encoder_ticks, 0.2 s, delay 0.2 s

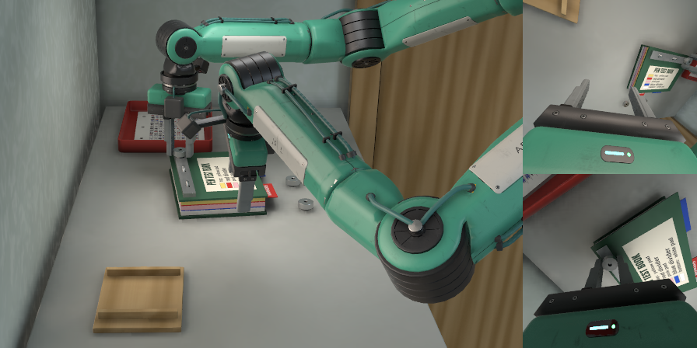R joints 58 26 -52 62 55 -94 125, 735 -266 61, 0 0 -100, -99 17 0, 27. L joints 51 23 -54 96 62 -88 70, 605 30 122, 9 -37 -93, 22 -90 38, 75. Torso joints 708. Base. Camera 538 1274 668, 2 -92 -39, -100 -4 3
2711,2339,1456,2752,2668,975,3470,27,2626,2307,1435,3141,2755,1051,2846,75,708,0,0,2048

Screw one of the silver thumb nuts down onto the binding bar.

2711,2339,1456,2751,2669,975,3467,42,2626,2307,1435,3141,2755,1051,2846,75,708,0,0,2048
